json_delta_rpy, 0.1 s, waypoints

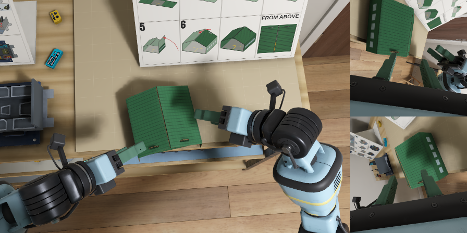R 552 -296 177, 46 60 -66, -19 -65 -73, 50. L 519 -117 186, 32 -74 -59, -7 -64 77, 50. Base. Camera 380 -163 991, 23 -8 -97, -24 -97 2

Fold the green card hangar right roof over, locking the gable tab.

{"done": true}
